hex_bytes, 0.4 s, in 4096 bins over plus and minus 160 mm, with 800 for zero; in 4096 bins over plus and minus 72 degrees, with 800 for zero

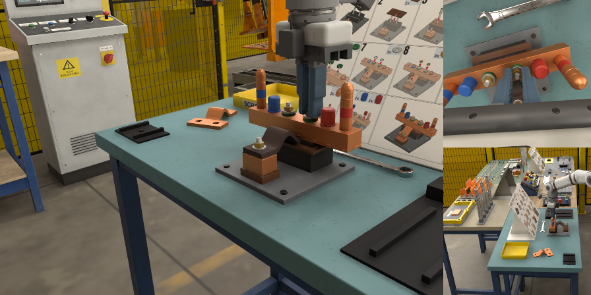R 120 170 578, 0 100 0, 45 0 -89, 12. Base. Camera 1120, -2 36 93, 100 6 0

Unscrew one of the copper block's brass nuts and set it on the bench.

7FF8008007FE80635DFFD800800800
